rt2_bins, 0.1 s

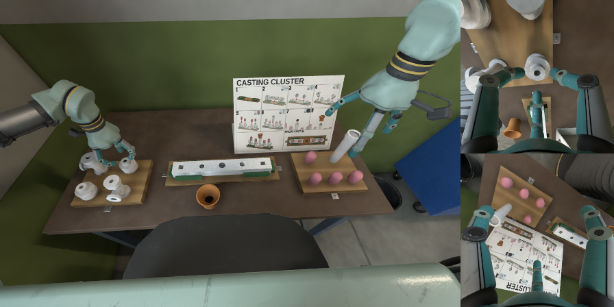R 400 -338 293, 0 0 -100, 0 100 0, 142, tips 0 -82 147, 71 41 147, -71 41 147. L 484 370 106, 0 0 -100, 91 41 0, 47, tips 0 32 147, 27 -16 147, -27 -16 147. Base. Head -3 53. Camera 100 -3 612, 60 -3 -80, -5 -100 0

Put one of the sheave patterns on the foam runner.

0 128 128 128 128 128 128 0 128 128 128 128 128 128 128 128 128 128 128 125 128 128 128 170 128 128 128 128 128 128 128 128 128 128 128 128 128 128
